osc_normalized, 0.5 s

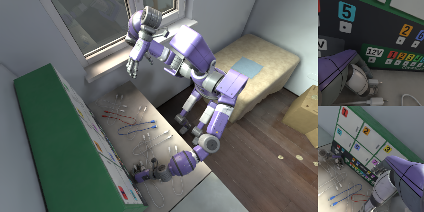R 391 -154 489, 0 0 -100, 100 0 0, 96, tips 15 -12 123, 21 106 124, 4 106 125, -13 107 122. L 722 25 14, -6 -76 -64, -100 7 0, 11, tips 15 -28 125, 15 -65 126, 6 -44 74, -10 -40 66. Base. Camera 705 313 1006, -35 -42 -84, -69 72 -7

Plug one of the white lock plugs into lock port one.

[0.000, 0.000, 0.000, 0.000, 0.000, 0.000, -1.00, 0.000, 0.000, 0.000, 0.000, 0.000, 0.000, 0.000, 0.000, 0.000, 0.000, 0.000, 0.000, -0.002, -0.002, -0.004, -0.001, 0.002, -0.014, 1.00, 0.002, -0.057, 0.000, 0.002, 0.051, 0.000, 0.000, 0.000, 0.000, 0.000, 0.000, 0.000, 0.000, 0.000, 0.000]
